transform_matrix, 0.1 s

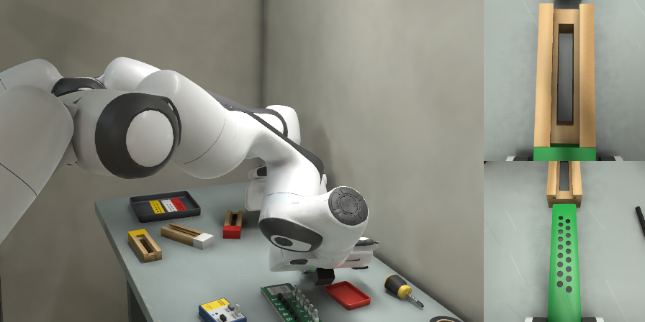R 759 -40 27, 17 65 -74, 97 -25 0, 24. L 821 201 20, -10 -40 -91, -97 24 0, 50. Camera 200 -1006 596, 36 88 -30, 93 -38 1
right matrix: 0.186 0.968 0.167 0.759 0.719 -0.250 0.648 -0.040 0.670 -0.001 -0.743 0.027; gripper: 0.024
left matrix: -0.215 -0.972 -0.096 0.821 -0.885 0.235 -0.402 0.201 0.413 -0.002 -0.911 0.020; gripper: 0.050

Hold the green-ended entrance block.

right matrix: 0.186 0.968 0.166 0.759 0.720 -0.250 0.648 -0.041 0.669 -0.001 -0.744 0.027; gripper: 0.000
left matrix: -0.215 -0.972 -0.096 0.821 -0.886 0.236 -0.400 0.201 0.411 -0.001 -0.912 0.020; gripper: 0.056
